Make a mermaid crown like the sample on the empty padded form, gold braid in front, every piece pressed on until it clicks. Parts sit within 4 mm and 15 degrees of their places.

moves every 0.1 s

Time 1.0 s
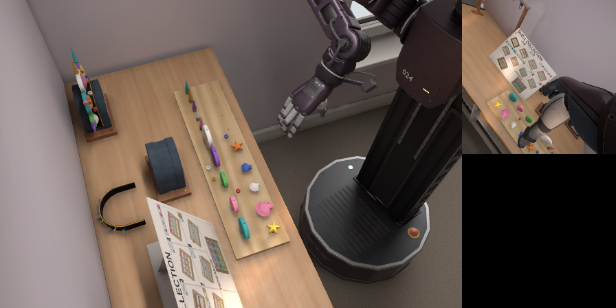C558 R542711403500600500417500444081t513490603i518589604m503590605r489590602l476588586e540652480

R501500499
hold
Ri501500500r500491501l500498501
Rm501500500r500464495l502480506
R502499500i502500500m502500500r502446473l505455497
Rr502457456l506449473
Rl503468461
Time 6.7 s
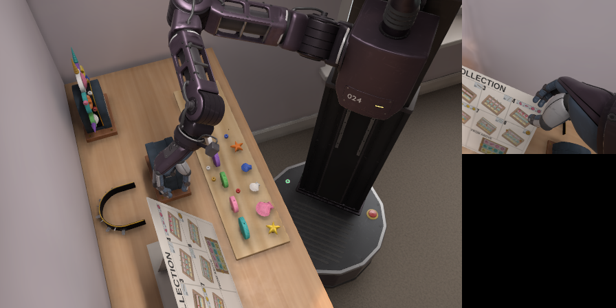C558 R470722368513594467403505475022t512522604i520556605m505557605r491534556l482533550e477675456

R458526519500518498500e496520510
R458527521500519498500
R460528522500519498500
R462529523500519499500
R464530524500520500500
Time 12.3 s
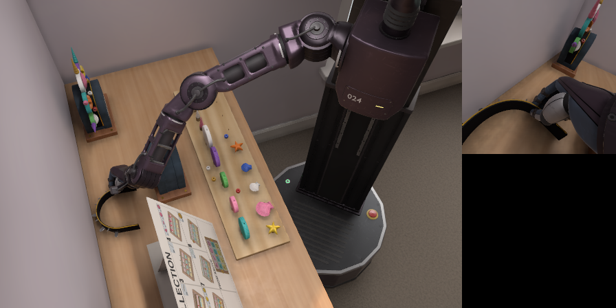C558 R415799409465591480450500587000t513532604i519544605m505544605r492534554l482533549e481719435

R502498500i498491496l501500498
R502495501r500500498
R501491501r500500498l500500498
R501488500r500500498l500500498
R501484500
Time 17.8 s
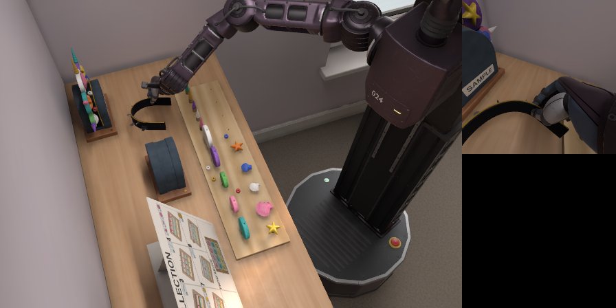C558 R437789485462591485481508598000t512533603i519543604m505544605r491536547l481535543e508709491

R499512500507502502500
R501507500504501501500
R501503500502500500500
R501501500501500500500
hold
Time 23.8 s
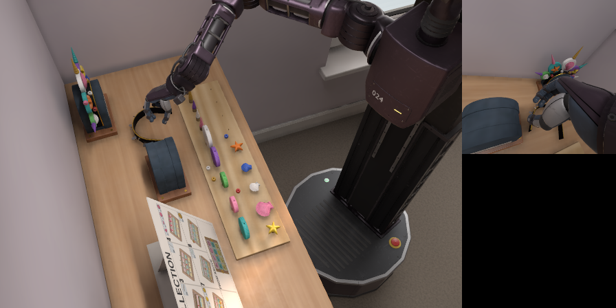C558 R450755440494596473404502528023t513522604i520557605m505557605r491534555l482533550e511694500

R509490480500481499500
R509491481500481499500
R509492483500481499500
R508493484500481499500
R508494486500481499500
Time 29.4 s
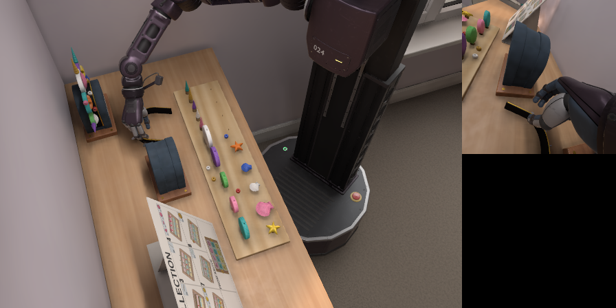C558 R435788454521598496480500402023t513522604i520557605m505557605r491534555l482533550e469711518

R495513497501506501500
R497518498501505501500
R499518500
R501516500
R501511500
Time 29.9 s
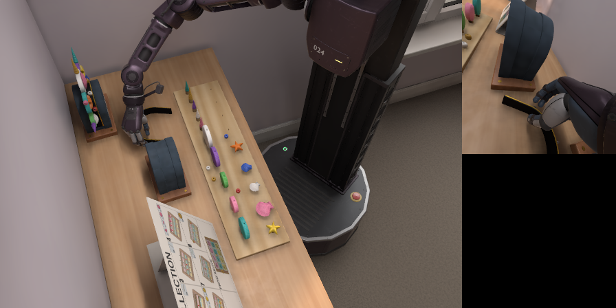C558 R433797454520598495474501403023t513522604i520557605m505557605r491534555l482533550e470717514

R502506499
R501503500
R501501500
hold
hold
Rt500505500i500495500m500495500
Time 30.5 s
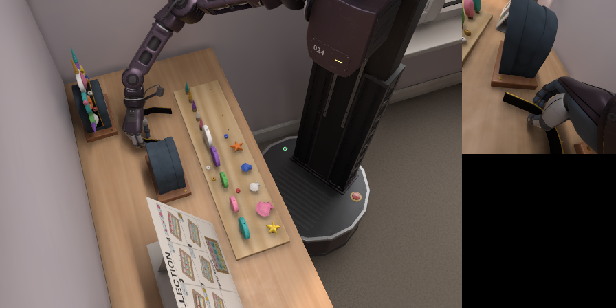C558 R433799454520598495474500403022t513522604i520556605m505557605r491534555l482533550e470718513

hold
Rt500505500i500495500m500495500
Rt500504500i500495500m500495500
Rt500504500i500495500m500495500
Rt500504500i500495500m500495500
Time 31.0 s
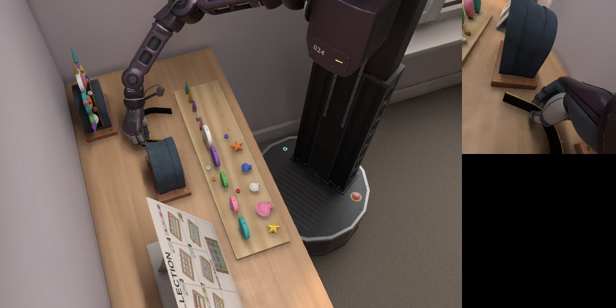C558 R433799454520598495474500403007t513529604i520548605m505548605r491534555l482533550e470718513

Rt500504500i500495500m500495500
Rt500505500i500494500m500495500
Rt500505500m500496500
R501497500t500504499i499498499m500498499
R501494500t501513495i498495497m500494496r500500498l501500498
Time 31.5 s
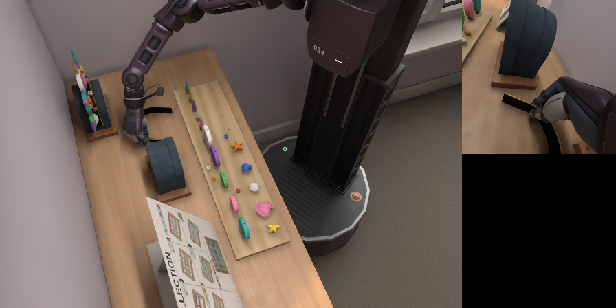C558 R433799454520598495474500403000t513532605i520543606m505544606r491534555l482533550e470718513

R501490500t502521490i498491495m499491494
R501486500t503523489i498492495r500500498
R501482500t504524489i497490495m499489494r500500498l501500498
R502479499r500500498
R502472498500499502500t503522490i498488495r500500498l500500498
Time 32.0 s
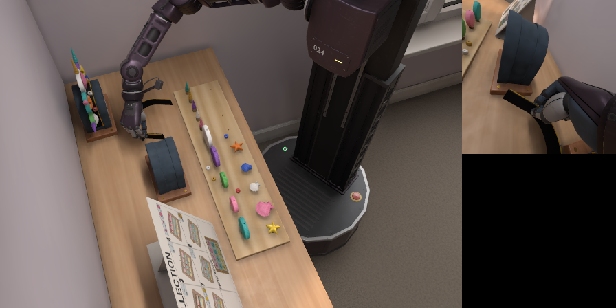C558 R433790453519598495474500403000t512534604i518544606m504543605r491534552l483533547e469713517

R503466496500497506500i499486494r500500498l500500498
R505460491500495511500
R507457487499494514500i496488495r500500498l500500498
R508457484499493516500
R509460483499493517500i496489495r500501498l500501498
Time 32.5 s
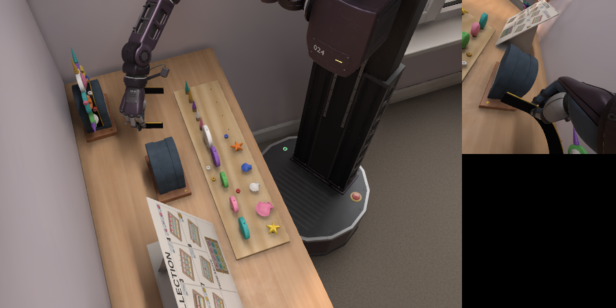C558 R435771448500600495483495402000t512533604i521542605m504543605r491534550l482533545e469701525

R509463481499493517500
R510467481499493517500
R512469480498493517500m500489495r500501499l500501499
R513472480498493517500
R514475480498494517500
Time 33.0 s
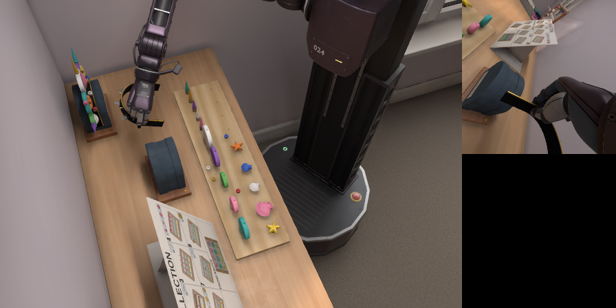C558 R439752437467594490500489401000t513533604i520542605m507543606r492536548l482535543e469695527

R515478480497494517500
R515481480497494518500
R516485481497494518500
R517488482496495517500
R518490482496495517500
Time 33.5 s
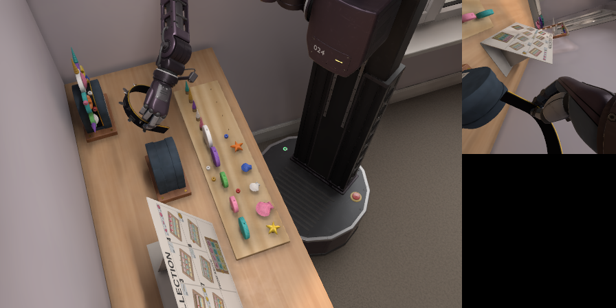C558 R447743427441578480514485402000t513533604i521542605m507543606r492536548l481535543e468697524

R519494482495495518500
R520497482495496518500
R521501483495497518500e497512484
R522505484495497518500
R522510485494497518500t503523490m497488493r500501499
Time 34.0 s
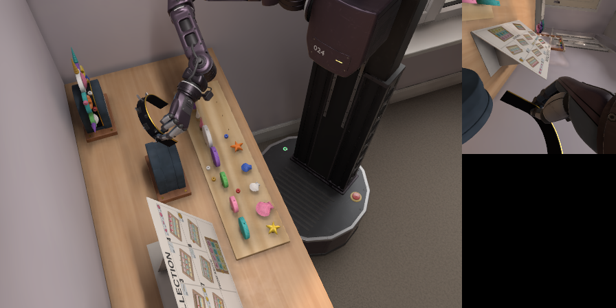C558 R457743417421553469525482405000t513533604i521542605m507543606r492536548l481535543e467703516

R522515487494498518500
R522521489494499518500
R521525490494500517500
R516525493495500514500
R511523496496500511500
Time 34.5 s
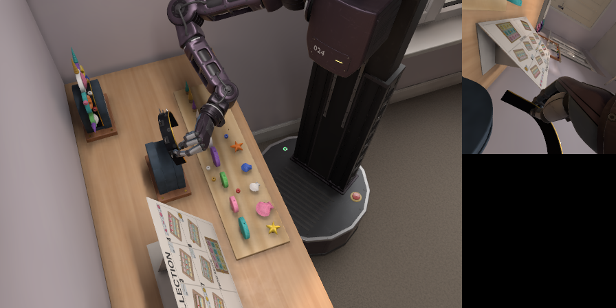C558 R466754412410525464532481407000t513533605i521543605m506543606r492536547l482535542e469719506

R507517498498500507500e505514491
R505512499e502506494
R502506499500500501500
hold
hold
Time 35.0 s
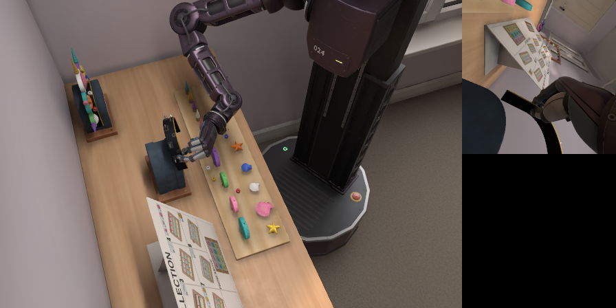C558 R467759412409520464532481407000t513533605i521543606m506543606r492536547l482535542e471724503

hold
R500502500501497503500
R500504500501493506500
R499506501501491507500
R499506501501492506500t504523489
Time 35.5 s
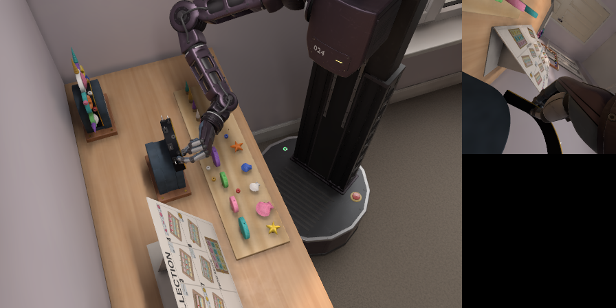C558 R466760412411514456543485411000t513533605i521543606m506543606r492536547l482535542e471723505

R500507500501495504500
R501508499
R501508499
R501506500
R501504500
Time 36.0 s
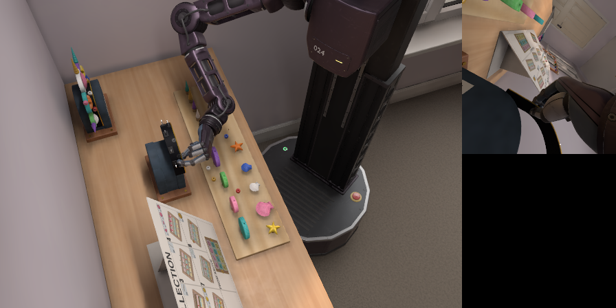C558 R466764412412512453545487412000t514534604i521543606m506543606r492536547l482535542e471725505

R501503500
hold
hold
Rt502517493i497491497m498491495
Rt501506498i499497499m499497498
R501502500500500500500t500499500i500501500m501501500
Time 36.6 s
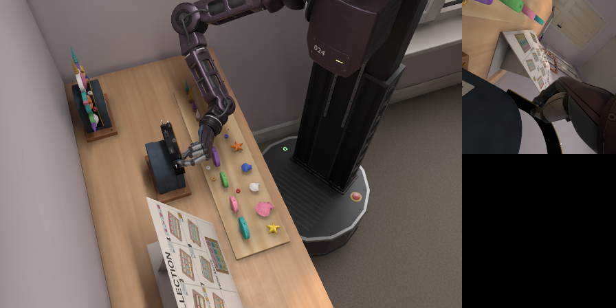C558 R467764412413512453546487412000t513533604i521544606m504543606r492536547l482535542e472725505

Rt501497500i501505501m501503500
Rt501496500i501508501m501505500
Rt501488499i501515499m500515499r500498503l500499503
Rt500490500i500516498m500512500r500499503
Rt499494500i499511499m500507500r500498506l501498505
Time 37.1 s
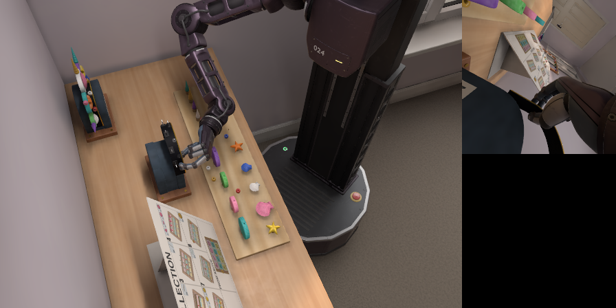C558 R466765412413512453546486412015t514525604i521552607m506553605r492535548l481534544e472725505

Ri499502499r500500504l500499502
Rr500500502
Rr500500502l500500501
R503499501m499500500
R507499502
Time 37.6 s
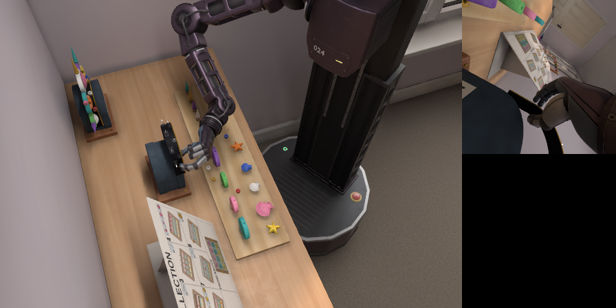C558 R467765412413511453546486412023t513522605i520557605m506557605r492534554l482533548e472725505

R511500503r500500501l501500501
R515500504r500500501l500500501
R519500506l500500501
R521499507l500500501e501503500
R514499505
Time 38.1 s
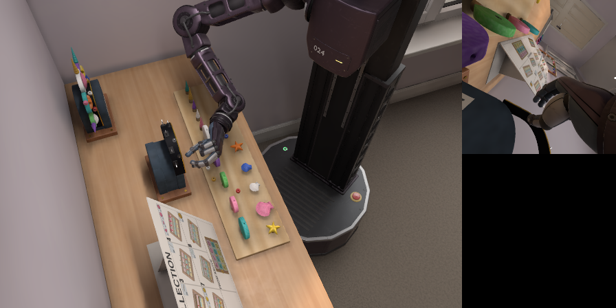C558 R474765414413512453546487412023t513522605i520557605m505557605r492534555l482533549e473727505

Rl501500501
hold
hold
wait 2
R501501499
hold
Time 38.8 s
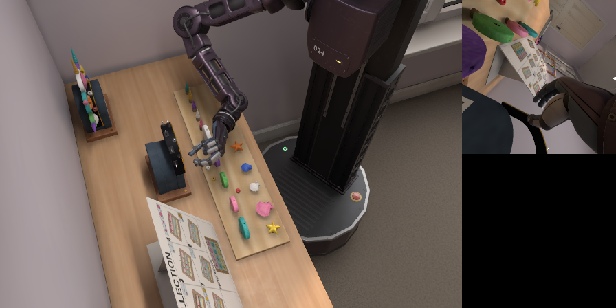C558 R476765415412511453546486412023t513522605i520557605m505557605r492534555l482533550e473727505

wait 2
Rt500499500i500501501m500499499
Rt500493501i499509502m500493495
Rt500481502i497521502m499484481
Rt500473500i495527499m500483469
Rt500475497i495522496m501490467
Ri495512497m501496477
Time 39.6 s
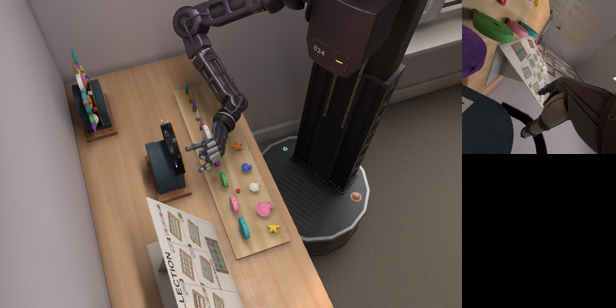C558 R476765415413512453546486412052t513497605i515584606m505538574r492534555l482533550e473727505

Rm500498491
Rm500499495
hold
Rm500500498
hold
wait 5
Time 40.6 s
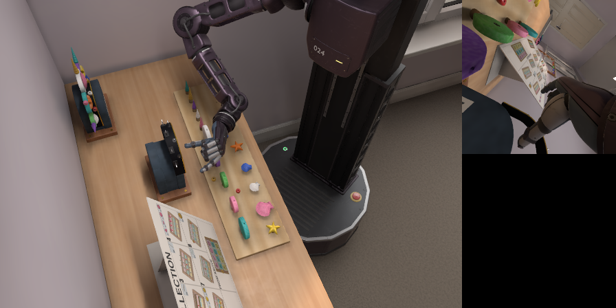C558 R476765415413512453546486412061t512489603i513589604m505537562r492534555l482533550e473727505

R504494496499501497500t500506501i500489502
R505488491498502494500t500512502i500482502
R503481486497503490500t500515501i500484501
R500476483496505486500t500513500i500488500
R496474482495506484500t500510500i500489500
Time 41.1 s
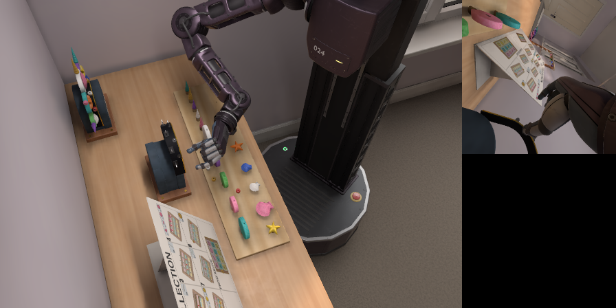C558 R476757409413525457537474411035t513506605i513569605m505537562r492534555l482533550e472726502

R493474482495506484500t500512500i500488500
R491476484496506484500t500512500i500488500e495487488
R490477486497507484500t500510500i500494500
R488478488498508484500t500510500i500495500
R487480490498507484500t500502499i500495499
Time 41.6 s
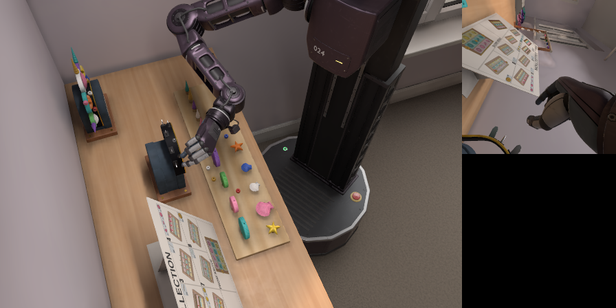C558 R471747402418545465517462409015t513519605i513557606m505537562r492534555l482533550e470720496

R489484493498506487500t501509498i502487497m500500498r500500499l500500499
R493489496499504491500t500503499i500497499m501500500r500499500l499500500
R497494498500502495500t501511498i501492498m500500499r500500499l500500499
Rt499499500i499503501m500500501r500500501l500500501
Rt500506498i501495498m500500499r500500499l501500499
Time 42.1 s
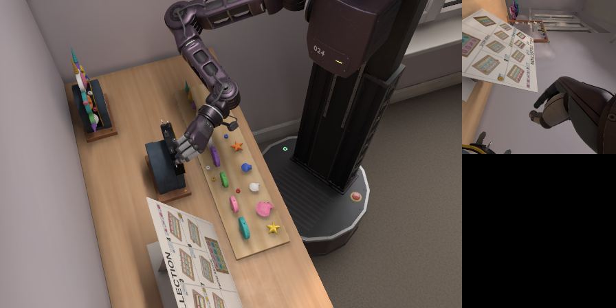C558 R467742400424557469506459409001t513529603i514547604m505536561r492534555l482533549e469717494

Rt499495502i499507502m500500501r500500501l500500501
B500501499
B501509491
B504523476
B507538460
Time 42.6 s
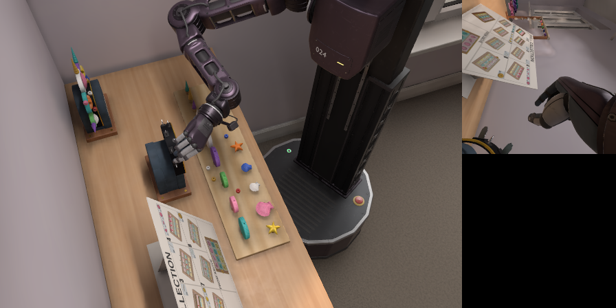C558 R467742402422557473501458409009t512524605i513554606m505537562r492534556l482533550e472717495

Ri500501500 B510549450
B511553445
B510552446
B509546452
B506533466
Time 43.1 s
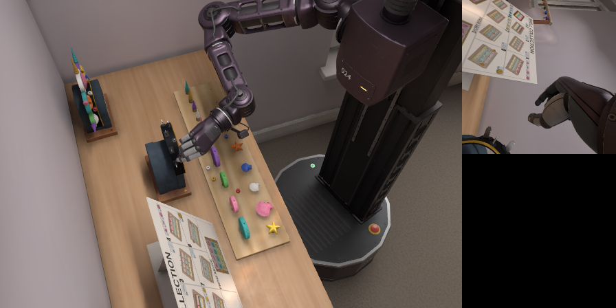C558 R469742402418557488484459410010t512524605i513554605m505537562r492534556l482533550e491717494

B503516482
B500508490
B499515483
B497531468
B497546454
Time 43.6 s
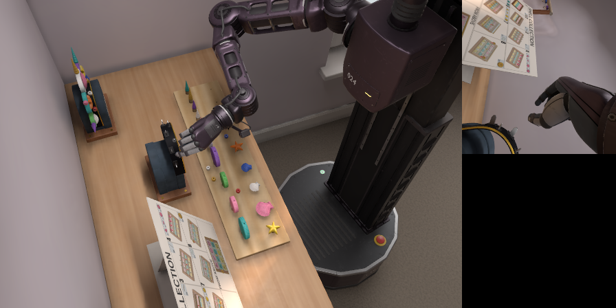C558 R470742406418557495476458412010t512524605i513554605m505537562r492534556l482533550e500717494

B496553447
B497554445
B497549450
B498539460
B498524475
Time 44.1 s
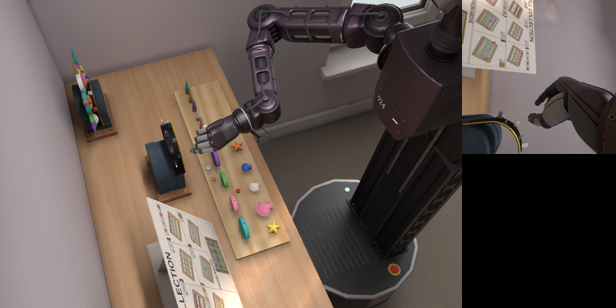C558 R479742408418557510461459418010t512524605i513554605m505537562r492534556l482533550e524717491

B499509491
hold
hold
hold
hold
